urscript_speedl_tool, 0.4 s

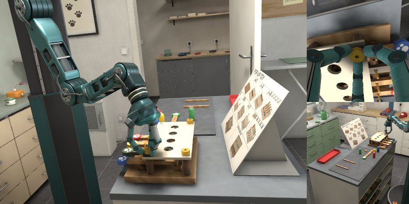R -53 352 706, 0 100 0, -62 0 79, 23, tips 0 -22 152, 16 9 152, -16 9 152. Base. Camera 466, -3 28 96, 100 10 0

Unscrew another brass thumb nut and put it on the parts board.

speedl(in_tool([-0.001, 0.000, 0.001, -0.02, -0.01, 2.07]), a=5)
rq_move(206)
set_thumb([0.000, -0.006, 0.000])
set_index([0.007, 0.005, 0.001])
set_middle([-0.007, 0.003, 0.000])
set_base([0.000, 0.000, 0.000])
